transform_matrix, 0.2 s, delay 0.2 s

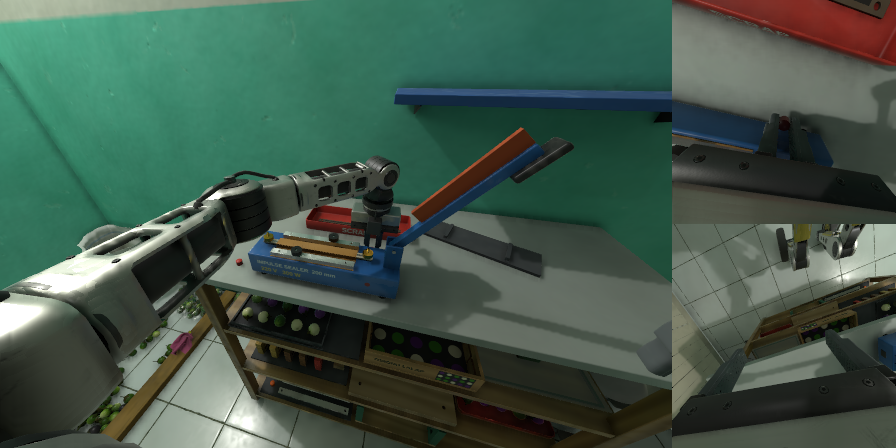R 319 -251 221, 0 0 -100, 0 100 0, 110. L 578 119 44, 1 0 -100, 17 -99 0, 15. Base. Camera 122 34 426, 77 32 -56, 38 -93 0
right matrix: -1.000 -0.002 0.003 0.319 -0.002 1.000 0.001 -0.251 -0.003 0.001 -1.000 0.221; gripper: 0.110
left matrix: 0.986 0.167 0.007 0.578 0.167 -0.986 0.003 0.119 0.007 -0.002 -1.000 0.044; gripper: 0.015
base: 0.000 0.000 0.000

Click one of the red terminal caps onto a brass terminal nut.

left matrix: 0.986 0.168 0.006 0.567 0.168 -0.986 0.002 0.118 0.007 -0.001 -1.000 0.105; gripper: 0.000
